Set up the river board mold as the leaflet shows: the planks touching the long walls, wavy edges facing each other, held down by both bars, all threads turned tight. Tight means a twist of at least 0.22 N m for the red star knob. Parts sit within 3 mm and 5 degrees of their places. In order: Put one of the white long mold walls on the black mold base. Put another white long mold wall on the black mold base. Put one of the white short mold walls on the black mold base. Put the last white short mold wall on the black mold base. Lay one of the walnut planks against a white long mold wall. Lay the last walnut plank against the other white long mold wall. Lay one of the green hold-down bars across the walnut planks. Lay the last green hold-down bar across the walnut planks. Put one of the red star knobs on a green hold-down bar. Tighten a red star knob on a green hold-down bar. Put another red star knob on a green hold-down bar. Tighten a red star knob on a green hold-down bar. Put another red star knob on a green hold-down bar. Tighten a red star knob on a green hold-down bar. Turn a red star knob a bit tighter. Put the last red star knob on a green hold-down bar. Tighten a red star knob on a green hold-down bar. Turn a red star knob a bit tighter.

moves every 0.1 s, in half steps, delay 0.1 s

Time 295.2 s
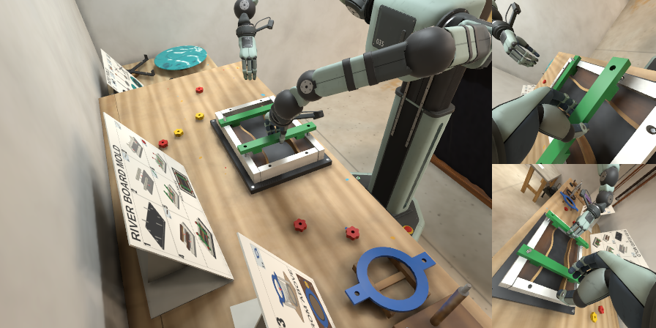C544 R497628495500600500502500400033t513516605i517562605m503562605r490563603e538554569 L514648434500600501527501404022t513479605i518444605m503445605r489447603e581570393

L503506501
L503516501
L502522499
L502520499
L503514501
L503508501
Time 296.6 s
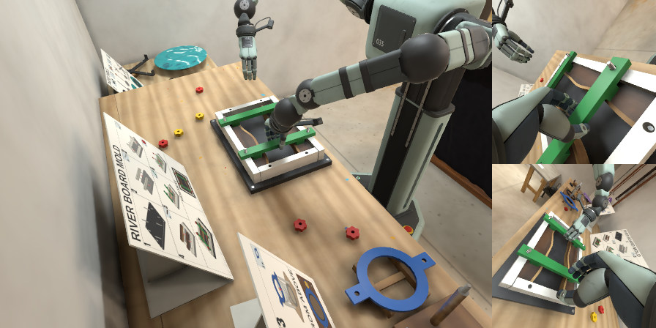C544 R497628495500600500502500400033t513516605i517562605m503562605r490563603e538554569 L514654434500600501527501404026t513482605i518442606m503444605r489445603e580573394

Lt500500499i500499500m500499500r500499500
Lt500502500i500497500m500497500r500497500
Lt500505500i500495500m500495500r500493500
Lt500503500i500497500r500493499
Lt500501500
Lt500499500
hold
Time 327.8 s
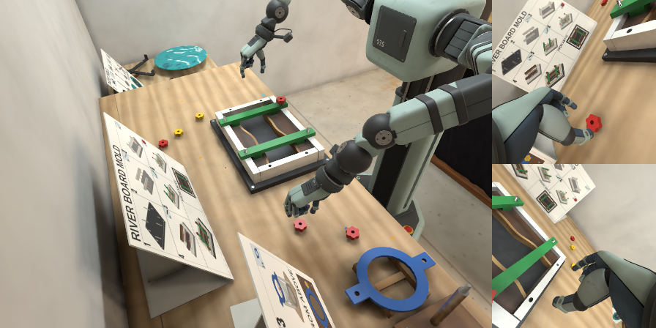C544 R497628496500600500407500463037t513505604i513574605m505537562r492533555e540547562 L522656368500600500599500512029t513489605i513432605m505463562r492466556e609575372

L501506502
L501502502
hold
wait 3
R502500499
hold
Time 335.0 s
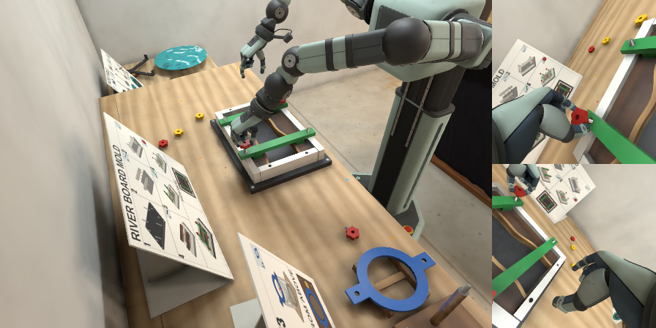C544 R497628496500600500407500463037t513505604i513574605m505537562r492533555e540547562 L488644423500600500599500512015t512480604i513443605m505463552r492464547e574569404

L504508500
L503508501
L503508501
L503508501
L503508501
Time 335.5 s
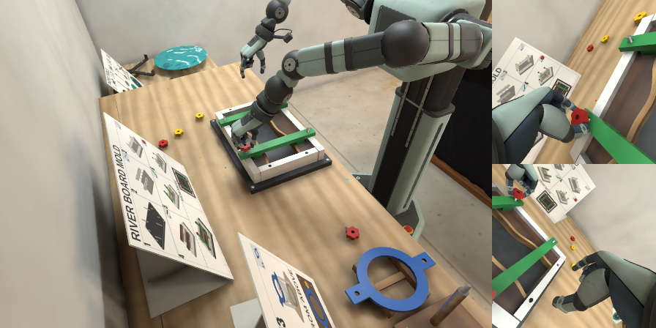C544 R497628496500600500407500463037t513505604i513574605m505537562r492533555e540547562 L488647423500600500599500512015t512480604i513443605m505463552r492464547e574570404

L503508501
L503506498
L503502498
hold
hold
Lt500494499i501506499
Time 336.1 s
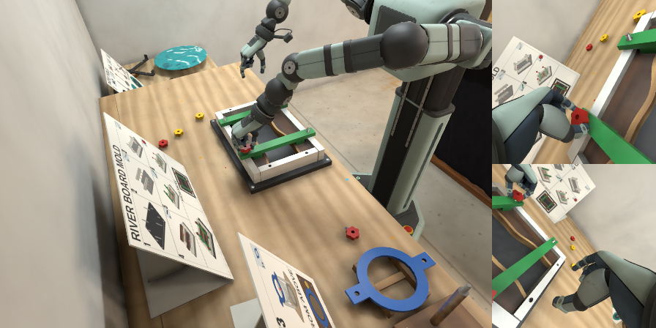C544 R497628496500600500407500463037t513505604i513574605m505537562r492533555e540547562 L488648424500600500599500512016t513481604i513441606m505463552r492464547e573571404

Lt500499500i500500501
Lt500501500i500499500
hold
Lt500501500i500500499
Lt500501500i500499500
Lt500505500i500496500
Lt500504500i500496500
Lm500501502r500501502
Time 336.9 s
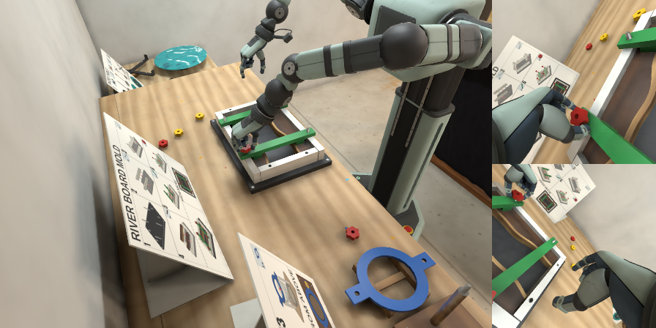C544 R497628496500600500407500463037t513505604i513574605m505537562r492533555e540547562 L488648423500600500599500512021t512484604i513439605m505463552r492464547e573571404

Lt500501500m500500505r500501504
L505496501t500502500i500497500m500500505r500501504
L513494502t500502500m500500505r500501505
L519494509t500503500i500497500m500500505r500501505
L525498522t500503500i500497500
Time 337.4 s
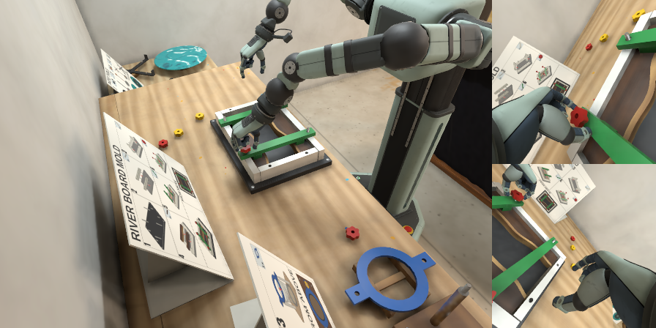C544 R497628496500600500407500463037t513505604i513574605m505537562r492533555e540547562 L490648424500600500599500512025t512487604i513435605m505463559r492466552e574570403

L532500527i500498500m500500503
L544500520t501504500i501499500r500500501
L550500503t501504500
L548500483t500505500i500503501
L533500465499498498500t500504500i499504501
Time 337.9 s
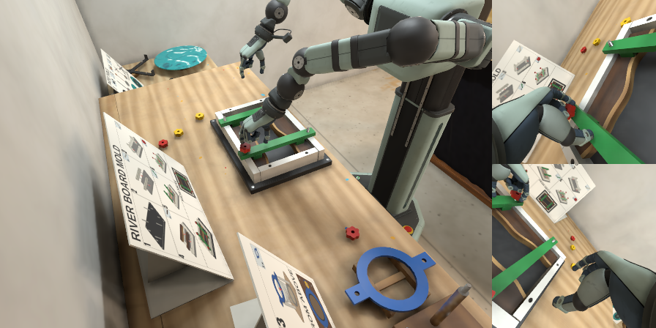C544 R497628497500600500407500463037t513505604i513574605m505537562r492533555e540547562 L498648429500600500599500511036t513492604i515424605m505463562r492466555e578567398

L509500453i498503500
L484502456
L465502472i497496499e486520508
L459502494i497492500
L459502517i498490500
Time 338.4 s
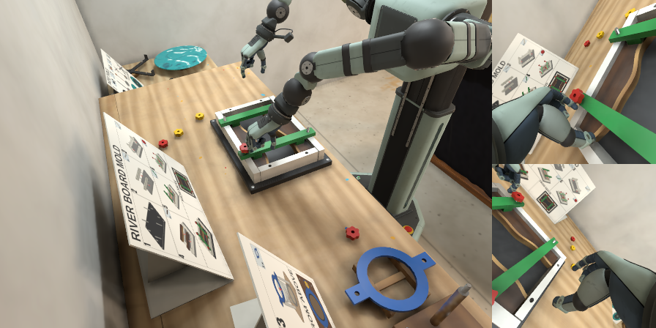C544 R497628495499600500407500463037t513505604i513574605m505537562r492533555e539547562 L497648420500600500599500513034t513495605i512434605m505463562r492466555e578569398

L475500533i499491500
L497498541i501494499
L520496534i502499500
L537496523i502502500
L544500504i502506501
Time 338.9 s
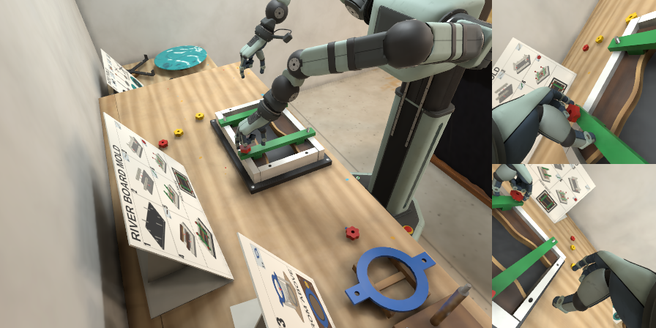C544 R497628496500600500407500463037t513505604i513574605m505537562r492533555e540547562 L495648428500600500599500512041t513495604i512420605m505463562r492466555e576568401

L542502485i500507501
L530502468i499509501
L510500454i497508500
L490500455i497503499
L469502467
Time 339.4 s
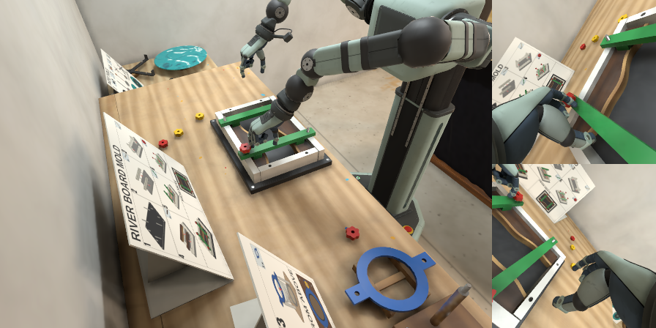C544 R497627496499600500407500463037t513505604i513574605m505537562r492533555e540547562 L501648423500600500599500511035t513495604i514433606m505463562r492466555e580567396

L458502488i498495500
L458502511i498491500
L471500529i499490500
L489498541i501492500
L512498540i502496500e492504510
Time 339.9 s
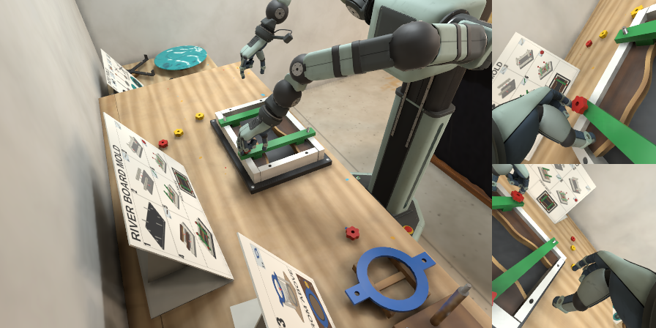C544 R497628496500600500407500463037t513505604i513574605m505537562r492533555e540547562 L492648423501600500599499513038t513495605i510425605m505463562r492466555e575569402

L533498532e503500494
L542498512i503504501
L544498492i502508501
L535500472i500511501
L517500458i498511501
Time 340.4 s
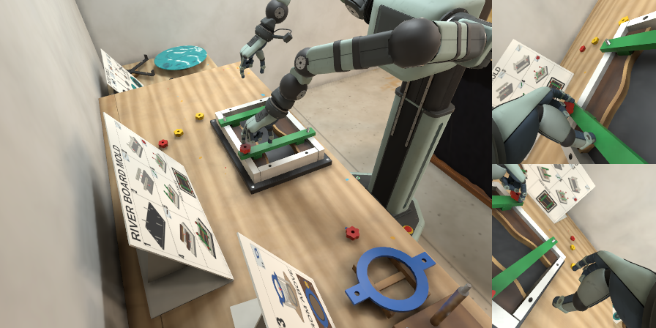C544 R497628497500600500407500463037t513505604i513574605m505537562r492533555e540547562 L500648428500600500599500511041t513495604i516421605m505463562r492466555e579568397

L496500454i496507500
L473502462i496501500
L460502479i497496500
L455502503i498492500
L466502525i499490500
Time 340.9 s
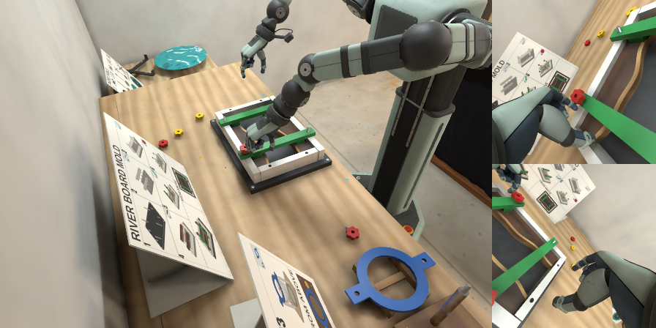C544 R497628495499600500407500463037t513505604i513574605m505537562r492533555e539547561 L496648420501600500599499513033t513495605i512435605m505463562r492466555e577569398

L484500540i500491500
L508496542i501494500
L529496534i502498500
L541498518i503503500
L546498499i502507501e518498475
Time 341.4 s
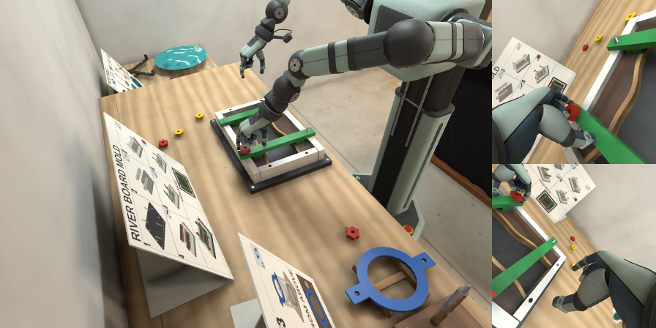C544 R497628496500600500407500463037t513505604i513574605m505537562r492533555e540547562 L496649428500600500599500512042t513495604i512417604m505463562r492466555e576568401

L538498478i501510501e519504470
L523498461i499511501
L500500453i498509500
L476502459i497502500
L462502476
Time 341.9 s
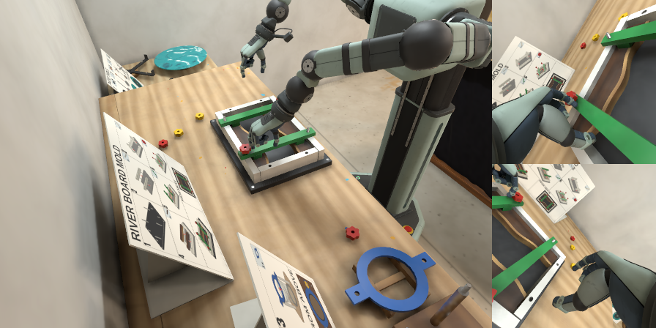C544 R498627496499600500407499463037t513505604i513574605m505537562r492533555e539547562 L501648423500600500599500511034t513495604i515434605m505463562r492466555e580569396

L457504498i497492500
L463502520i497489500
L477500537i498488500
L492498537i500492500
L500498523
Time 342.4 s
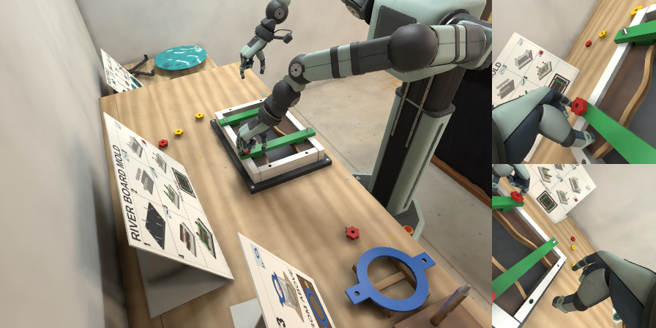C544 R497628496500600500407500463037t513505604i513574605m505537562r492533555e539547562 L492649424501600500599499513039t513495605i510424605m505463562r492466555e575570402

L504498507i502501500
Li502503500
Li502503500
Li501502500
hold
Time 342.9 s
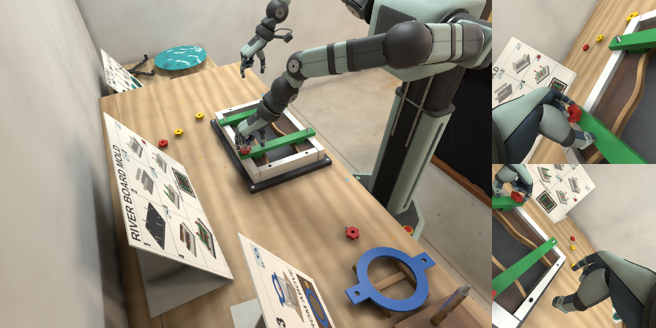C544 R497628496500600500407500463037t513505604i513574605m505537562r492533555e540547562 L492649426501600500599499512038t513495604i513425605m505463562r492466555e574570402

hold
L502498499
hold
L503500498
hold
L505498501
L518498510
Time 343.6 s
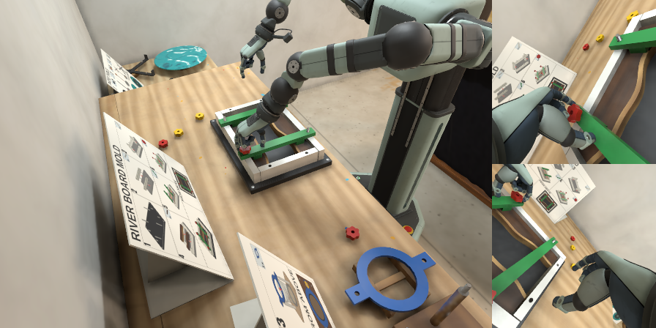C544 R497628496500600500407500463037t513505604i513574605m505537562r492533555e540547562 L492649426501600500599499512038t513495604i513425605m505463562r492466555e574570402

L532498518499500503500
L541498511i500504501
L543498498
L532498491i499509501
Li498509500
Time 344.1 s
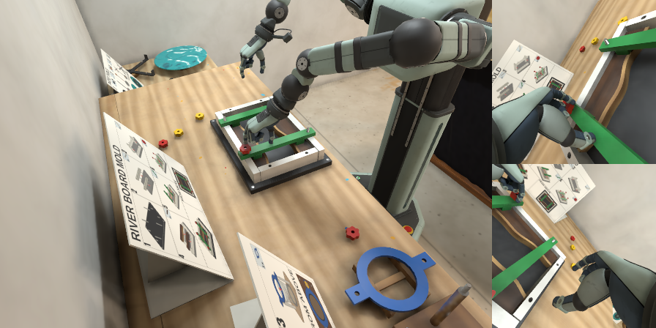C544 R497628496500600500407500463037t513505604i513574605m505537562r492533555e540547562 L500649429499600500599501511038t513495604i514425606m505463562r492466555e578568398

hold
Li498502499
Li498499500
Li498497500
L503490498i499496500
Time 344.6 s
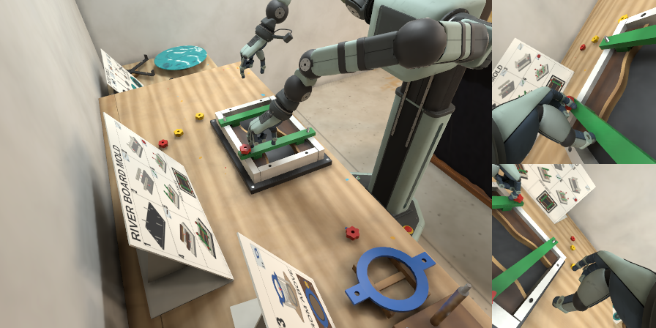C544 R497628496500600500407500463037t513505604i513574605m505537562r492533555e539547562 L501649428499600500599501512035t513495605i512432605m505463562r492466555e578568398

L504474495i499495500
L515466482500502500500i500495500
L531470463500504500500e534488464
L548480444500506500500t500496500i501503500e551496444
L560494428502508499500t500495500
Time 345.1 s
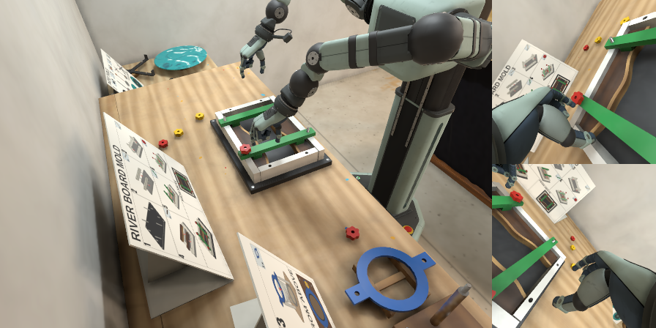C544 R497628496500600500407500463037t513505604i513574605m505537562r492533555e539547562 L506642420499600499600501510037t513494605i512427605m505463562r492466555e586564391

L564506420502510499500t500495500i501504500
L564512420500510500500t500499500i501501500
L563512421500508500500t500494500i501506500m500500499r500500499
L563512421500508500500t500499500i500502500m500501500r500500501
L564514423500510500500t500496500i500505500m500500499r500500499e580528458
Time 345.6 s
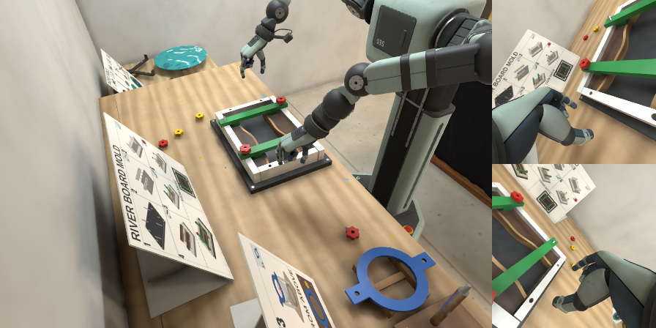C544 R497628496500600500407500463037t513505604i513574605m505537562r492533555e539547562 L523645398500600500600501501027t513488605i513434605m505463562r492466555e607567375

L564514420499510498500t500501500i500499500m500500501r500500501e576532464
L564514420501508497500i500499500
L563512421500508500500
L564514423500508500500
L564516423500508500500
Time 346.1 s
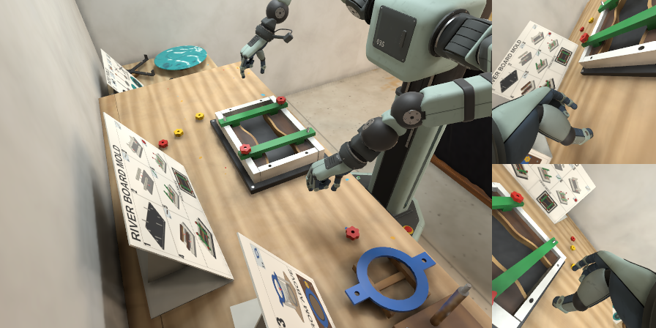C544 R497628496500600500407500463037t513505604i513574605m505537562r492533555e540547562 L540649377500600500600500493028t513489605i513433605m505463563r492466556e629575368

L559518426500508500500
L552518435500508500500
L540518451499506498500
L527520468499504498500
L516518484
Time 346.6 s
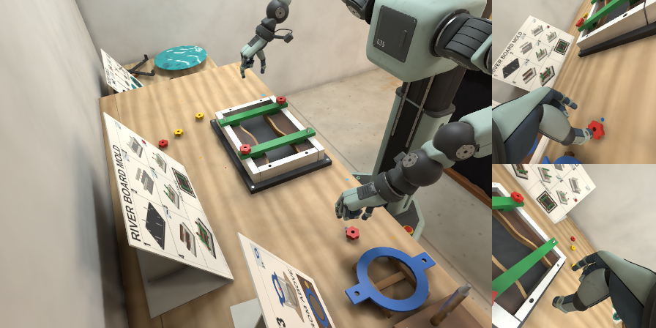C544 R497628496500600500407500463037t513505604i513574605m505537562r492533555e539547562 L552655361500600500599500487028t513489605i513433605m505463563r492466556e640580367

L509516495
L504510500
hold
hold
L501498502
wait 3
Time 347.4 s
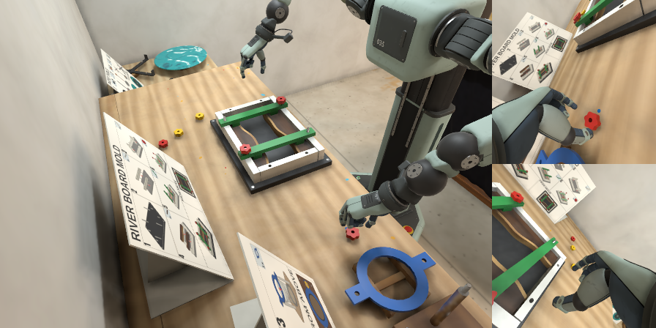C544 R497628496500600500407500463037t513505604i513574605m505537562r492533555e539547562 L553657360500600500599500487028t513489605i513433605m505463563r492466556e640581366

hold
L500496504
L500496507
hold
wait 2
L503512501
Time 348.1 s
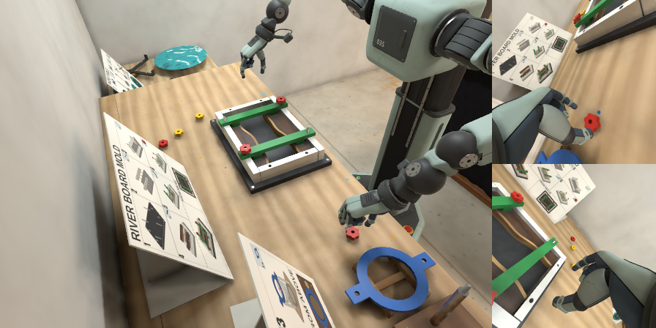C544 R497628496500600500407500463037t513505604i513574605m505537562r492533555e539547562 L553657360500600500599500487028t513489605i513433605m505463563r492466556e640581366

L502528499
L502536499500502500500
L501536502t500498500i500502500
L501528502t500497500i500503500m500500499r500500499
L501520502t500492499i500508499m500500498r500500498
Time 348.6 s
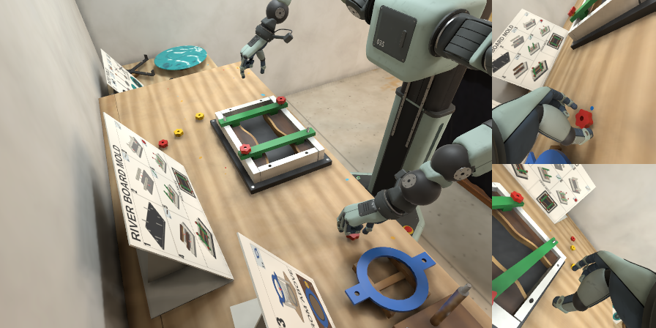C544 R497628496500600500407500463037t513505604i513574605m505537562r492533555e539547562 L553666360501600500599499486026t513488605i513434605m505463563r492466556e637583366

L501508502t500499500i500501500m500500499r500500499
Lm500500501r500500501
L501498502t500502500m500500501r500500501
Lt500497500i500504500
Lt500495500
Lt500495500i500505500
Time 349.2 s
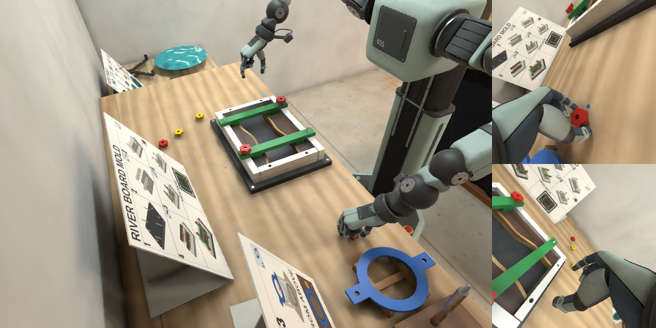C544 R497628496500600500407500463037t513505604i513574605m505537562r492533555e539547562 L553667360500600500599500486021t513484604i513438605m505463562r492466555e636583366

Lt500496500i500505500
Lt500496500i500505500
Lt500499500i500502500
Lt500495499i500506499m500500499r500500499
Lt500490498i501510497m500500497r500500497
Lt501487497i502513496
Lm500500497
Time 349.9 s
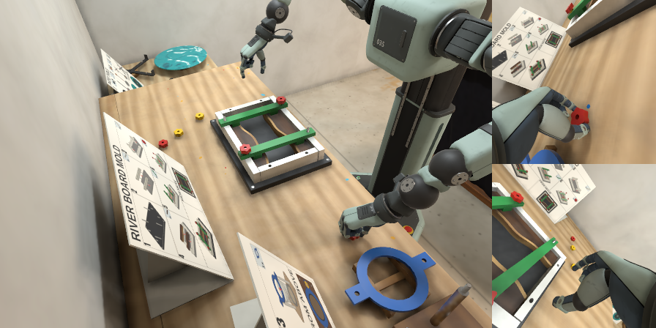C544 R497628496500600500407500463037t513505604i513574605m505537562r492533555e539547562 L553667360500600500599500486015t513480604i513443605m505463560r492466553e636583366

Lt501486497i501513497m500500497r500500498
Lr500500498
Lm500500497r500500498
hold
Li502513496m500500497r500500498
L502488503
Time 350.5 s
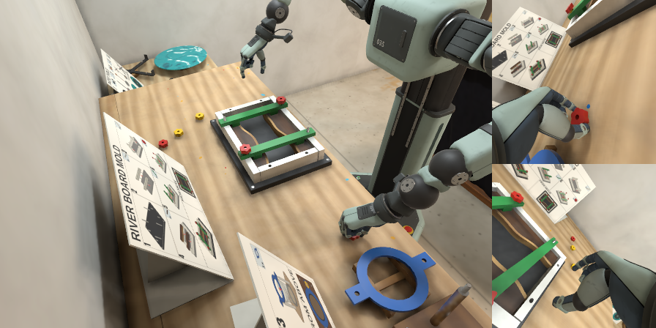C544 R497628496500600500407500463037t513505604i513574605m505537562r492533555e539547562 L553667360500600500599500486014t513480605i512443605m505463556r492466550e636583366

L502470503
L501450509500498500500m500499499r500499498
L498434520500496500500
L495430542500492500500
L489436572500488500500e510492501
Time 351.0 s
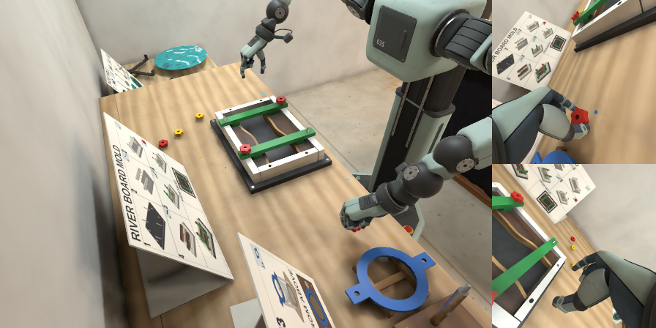C544 R497628496500600500407500463037t513505604i513574605m505537562r492533555e539547562 L552656362500600500599500488015t513480605i512443605m505462553r492465548e641580367

L483452594500484500500m500500499r500499499e489486502
L482468603500482500500
L481476609500480500500
L481482609500480500500
L481482609500480500500
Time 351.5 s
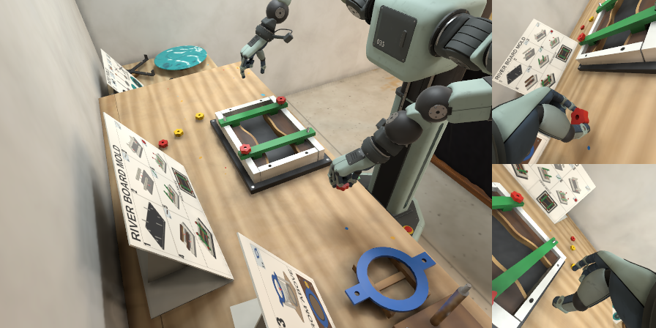C544 R497628496500600500407500463037t513505604i513574605m505537562r492533555e539547562 L547646388500600500600500504015t513480605i512443605m506462552r492464547e632573368

L481482609500480500500
L481482609501480502500e389444544
L482484611503480501500
L482484611502480499500
L481484609500480500500
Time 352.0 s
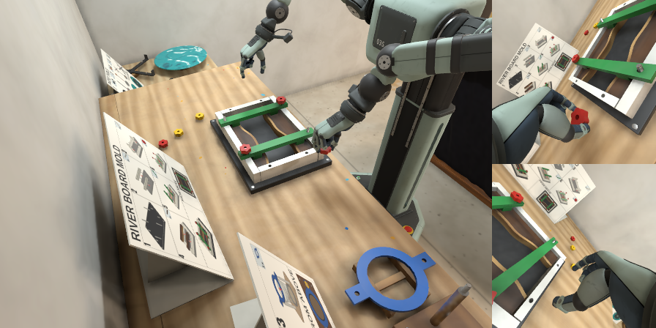C544 R497628496500600500407500463037t513505604i513574605m505537562r492533555e539547562 L542642417500600500598500522015t513480605i512443605m506462552r492464547e602556383

L482486603500480500500
L485490593500482500500e417472607
L490500573501486502500e439490585
L493510551501490502500e455504561
L497516527
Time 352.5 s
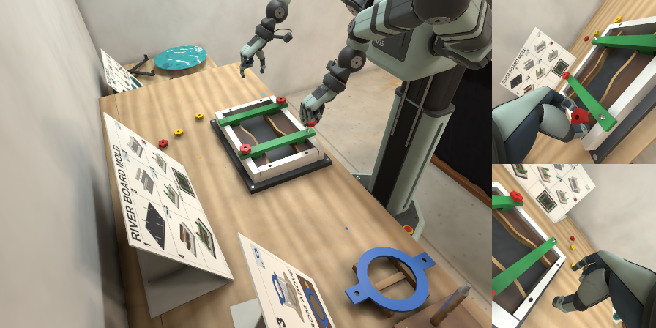C544 R497628496500600500407500463037t513505604i513574605m505537562r492533555e539547562 L537641441500600500593501537015t513480605i512443605m506462552r492464547e582549408

L500514512500498500500
L501510502
hold
L504502500
hold
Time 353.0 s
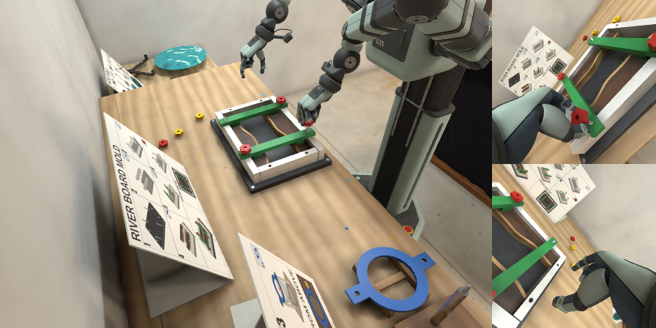C544 R497628496500600500407500463037t513505604i513574605m505537562r492533555e539547562 L536643444500600500592500538015t513480605i512443605m506462552r492464547e579551411

hold
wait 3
L502500496
hold
Lt500486497
L504498500
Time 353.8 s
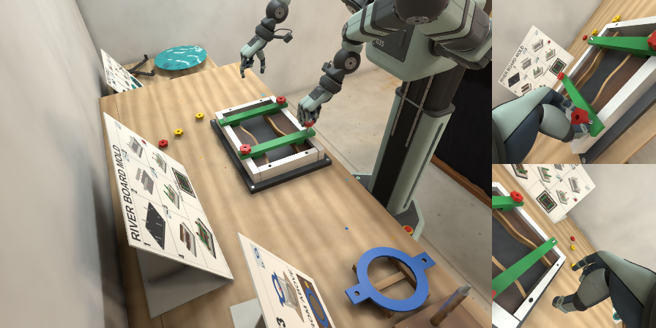C544 R497628496500600500407500463037t513505604i513574605m505537562r492533555e539547562 L537644443500600500593500538015t513480605i512443605m506462552r492464547e579551410

hold
hold
L503504501
L503508501
L504510500
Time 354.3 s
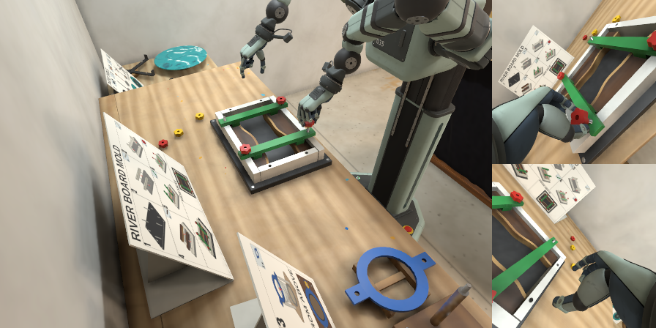C544 R497628496500600500407500463037t513505604i513574605m505537562r492533555e539547562 L537645444500600500592500538015t512480605i512443605m506462552r492464547e579551411

L504508500
L503508501
L502508499
L502508499
L503508501
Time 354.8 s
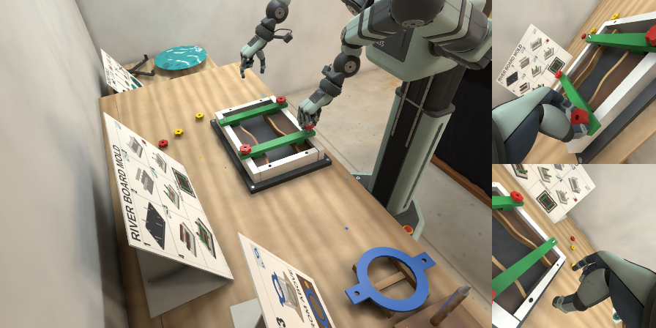C544 R497628496500600500407500463037t513505604i513574605m505537562r492533555e539547562 L537647443500600500592500538015t512480605i512443605m506462552r492464547e578553411

hold
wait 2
L503500498t501492498i502508498
Lt500499500i500501500
Lt500501500i500499500
hold
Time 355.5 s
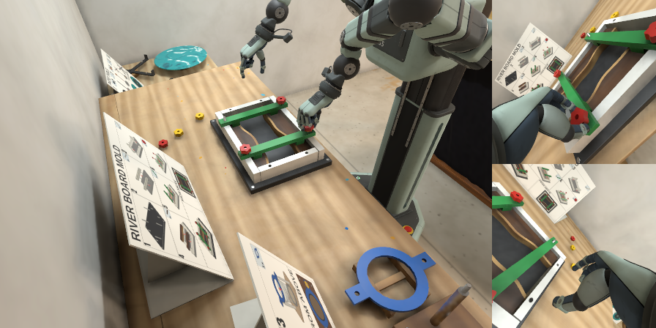C544 R497628496500600500407500463037t513505604i513574605m505537562r492533555e539547562 L537648444500600500592500538017t512481605i512441605m506462552r492464547e577554411

Lt500501500
Lt500501500i500499500
Lt500504500i500496500
Lt500506500i500494500m500501504r500501504
Lt500504500i500496500m500502506
L503498501t501501500m500501507r500500505
Lm500500505r500501505
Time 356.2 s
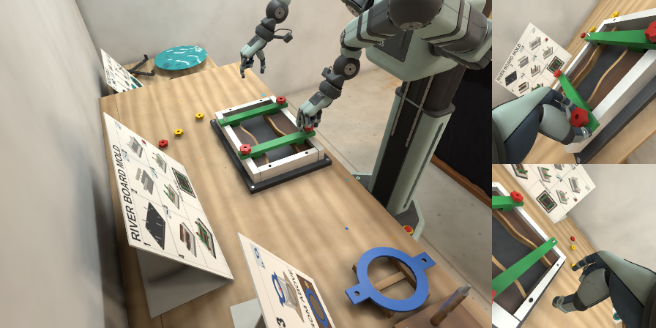C544 R497628496500600500407500463037t513505604i513574605m505537562r492533555e539547562 L537648444500600500592500538024t512486605i512436605m506464558r492465551e577554411

Lm500499504r500501504
L504498500t500502500i500498500r500501503
L511496503
L515494510502498499500
L517496525t500503500i500497500
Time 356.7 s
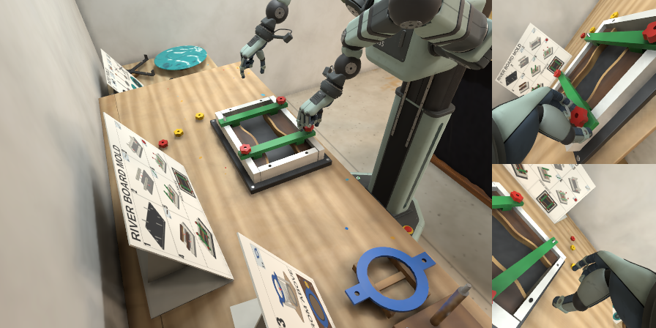C544 R497628496500600500407500463037t513505604i513574605m505537562r492533555e539547562 L538648444500600500592500538026t512487605i512434605m506463562r492466555e577553412

L522498533500500500500t500502500i500498500
L534500534t501505500i501498500
L545500522e497486534
L551500500t500505500i500504500e505484516
L545500478i499505500
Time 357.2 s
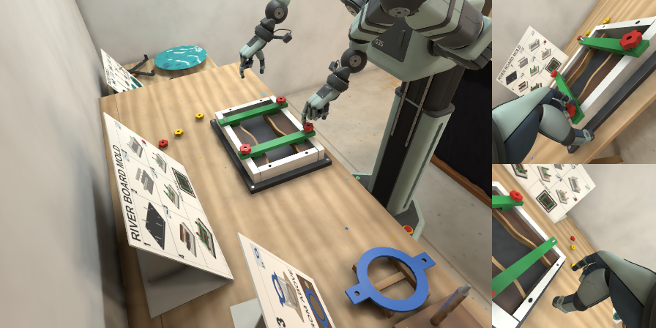C544 R497628497500600500407500463037t513505604i513574605m505537562r492533555e540547562 L546647451500600501593500538036t513492605i516424605m506463562r492466555e576549421

L525500460i497504500
L501502455i497500500
L478502462i497497500
L463502477i498493500
L458502499i498489500
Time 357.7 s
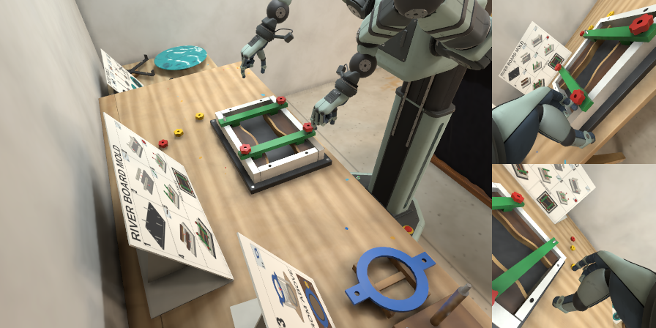C544 R497627495499600500407500463037t513505604i513574605m505537562r492533555e539547561 L546647442500600500592500539033t512494605i511434605m506463562r492466555e579550413

L463500520i500489500
L482498536i501493499
L506498541i502497499
L525498531i501502500
L537500520
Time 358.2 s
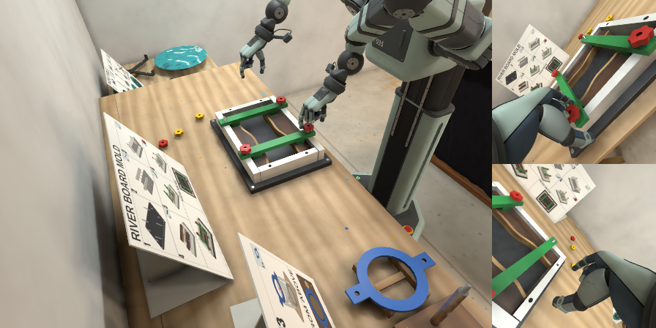C544 R497628496500600500407500463037t513505604i513574605m505537562r492533555e539547562 L542648450500600500592500539041t512495605i512418604m506463562r492466555e576550420

L544500500i501510502
L540500481i499512501e509488499
L527500463i498511501e516486484
L508502454i497506500e516494465
L483500459
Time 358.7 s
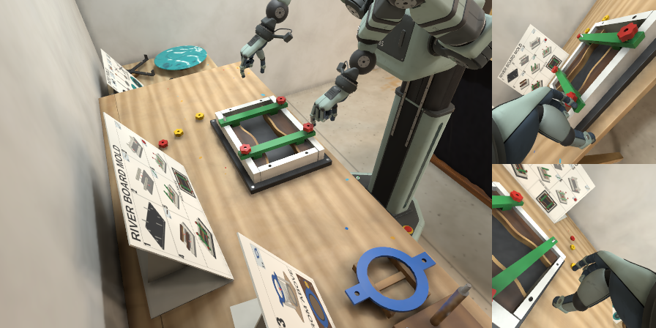C544 R497627496499600500407500463037t513505604i513574605m505537562r492533555e540547562 L549648446500600500593500538033t512495605i514434606m506463562r492466555e578547419

L467502471i497496500
L458502492i498491500
L460502514i499486500
L472500535i500487499
L495498542i501494499
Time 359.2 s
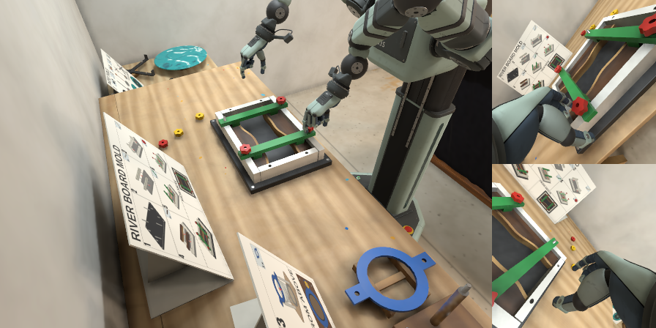C544 R497628495500600500407500463037t513505604i513574605m505537562r492533555e539547562 L541648445500600500592500539038t512494605i510424605m506463562r492466555e578549417

L521498539i502498500
L538498524i502501500
L544498504i502504500
L540500486i500508501
L529500467i499509501
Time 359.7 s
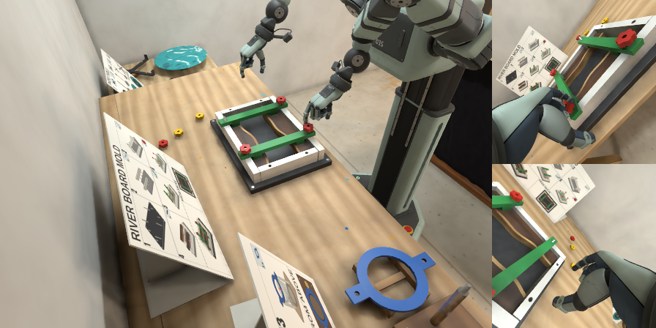C544 R497628497500600500407500463037t513505604i513574605m505537562r492533555e540547562 L547648451500600501593500537040t512495605i517421605m506463562r492466555e577547424

L513502455i496508501
L489502453i495502500
L470502464e507516452
L458502483i497492500
L457502509i498489500
